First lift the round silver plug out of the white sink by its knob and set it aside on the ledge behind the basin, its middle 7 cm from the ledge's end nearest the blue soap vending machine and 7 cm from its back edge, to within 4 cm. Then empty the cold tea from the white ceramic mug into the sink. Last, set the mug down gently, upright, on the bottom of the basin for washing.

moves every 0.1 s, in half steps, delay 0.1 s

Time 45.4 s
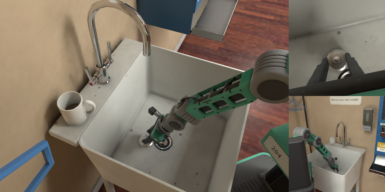C551 R497739380457588519541500591045e574603346

R500518500
R500508500500500500500
R500500500500500500464
hold
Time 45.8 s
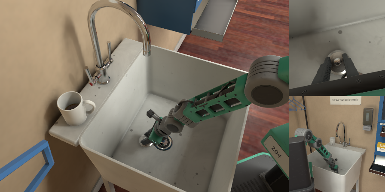C551 R497743380457588519541500591021e574606346

R500500500500500500500
R500500500
hold
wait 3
R500480500
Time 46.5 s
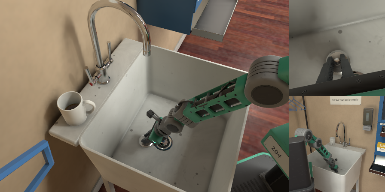C551 R497742380457588519541500591020e574606346

R501458502
R500428507
R503410515500502500500
R504398527499504498500
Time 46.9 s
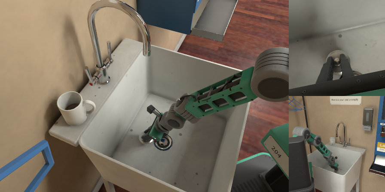C551 R497730382456588520541500591020e577595345

R506396537499506498500
R507396549499506498500
R508396558500506500500e537440504
R508396560500506500500
